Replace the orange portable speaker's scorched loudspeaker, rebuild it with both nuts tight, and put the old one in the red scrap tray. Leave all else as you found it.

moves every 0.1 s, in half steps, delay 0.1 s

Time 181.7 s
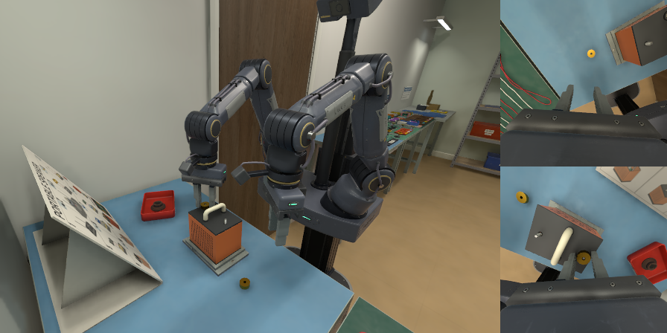C523 R472595391500600500402500521032e504506457 L517583350500600501479499598038e571501403

R500498502
hold
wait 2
R502498502500454500500 L490514504
R502498502500408500500 L476534506
R500498502500390500500e466506515 L460556507
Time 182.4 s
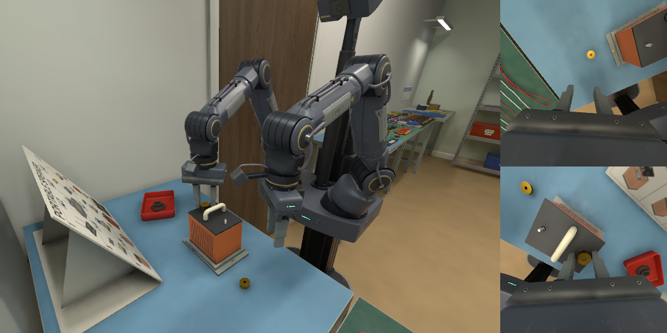C523 R472594392500600500400500498032e503507457 L516586350500600501479500598038e570502403

R500500502498388500500 L448572509
R500500502498390500500 L448580509
R502498502500388500500 L452584509
R502498502500390500500 L470576506498498502500
R502498500500392500500 L486566504
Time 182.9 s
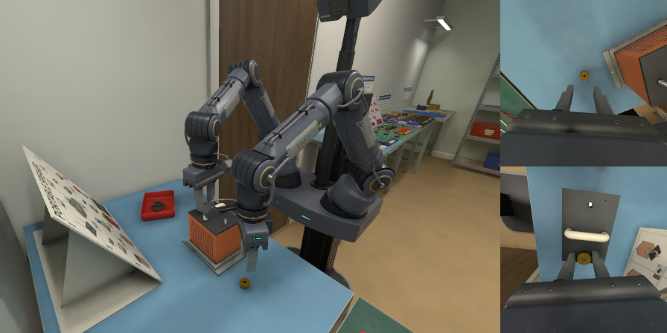C523 R472595392500600500453500412032e496508461 L502606352501600501479500598038e555511400

R502498502500390500500 L498550502
R502498502500388500500 L502534500
R502498502500392500500
R502498500500390500500 L502502502
R500500500500388500500e470518508
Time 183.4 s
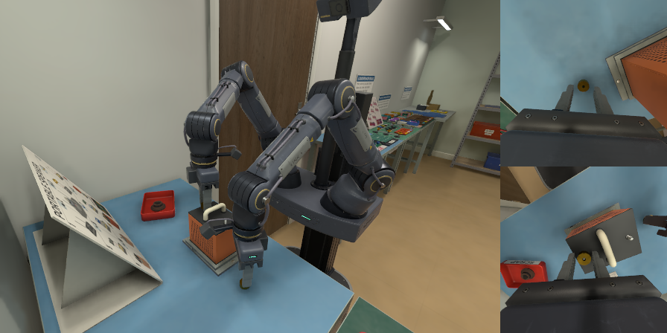C523 R472594392500600500551500414032e490510464 L502616352500600500478500598038e550516398

R500500502500388500500
R500500502500390500500
R502498502500388500500
R502498502500390500500
R502500500500390500500
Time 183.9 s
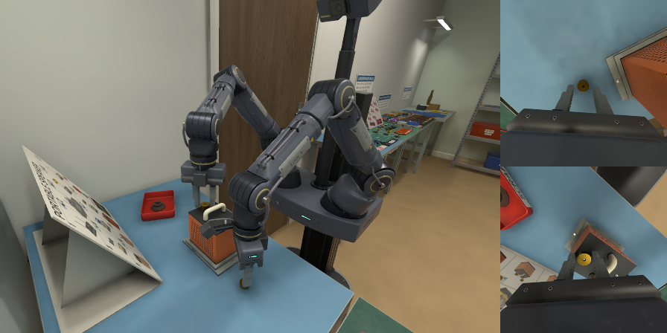C523 R472594392500600500600500501032e483514466 L502616352500600500478500598038e550516398

R502500500500388500500
R502498502500390500500
R502498502500392500500e476522506
R502500500500388500500
R502500500498388500500
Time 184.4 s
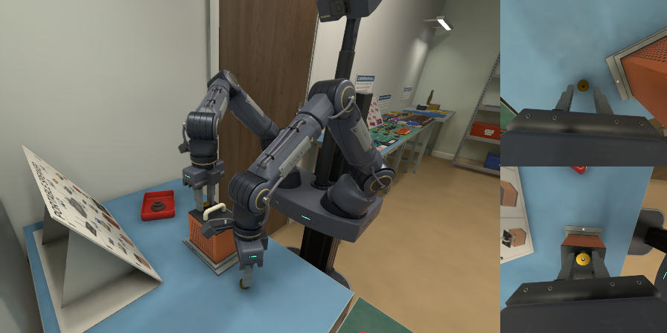C523 R472595392500600501549499587032e477518468 L502617352500600500478500598038e550516398

R502498502498392500500
R502498502500392500500
R502498500500388500500
R502498500500390500500e478524502
R502500502500390500500
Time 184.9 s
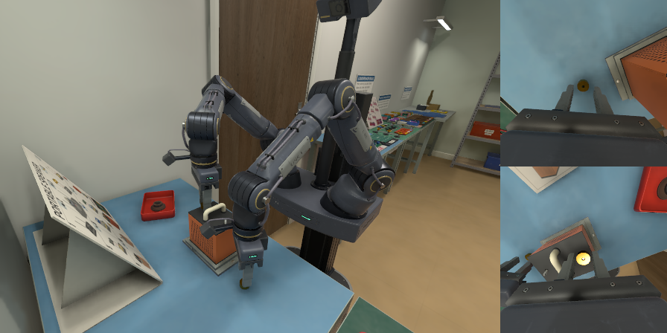C523 R472594392500600500450500587032e472523469 L502616352500600500478500598038e551516398

R502500502500388500500
R502498500498398500500
R502498500498438500500
R502498502500478500500
hold
